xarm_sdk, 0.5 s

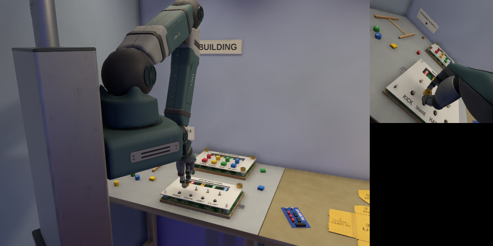R 337 178 80, 0 1 -100, 87 49 0, 8, tips 15 30 124, 16 60 125, 7 45 63. Base. Camera -223 -601 550, 56 79 -26, 81 -59 -1
arm.set_servo_cartesian([337.0, 177.9, 79.9, 179.9, -0.4, 119.4])
arm.set_gripper_position(66)
arm.move_thumb(15.4, 29.9, 124.0)
arm.move_index(15.7, 60.3, 125.3)
arm.move_middle(6.7, 44.6, 63.0)
base.move(0.0, 0.0, 0.0)

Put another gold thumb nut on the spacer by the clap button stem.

arm.set_servo_cartesian([375.7, 68.2, 78.5, 179.8, -0.2, 99.7])
arm.set_gripper_position(0)
arm.move_thumb(16.6, 42.4, 120.5)
arm.move_index(17.6, 48.1, 121.1)
arm.move_middle(6.7, 44.7, 63.0)
base.move(-0.1, 0.0, 0.0)
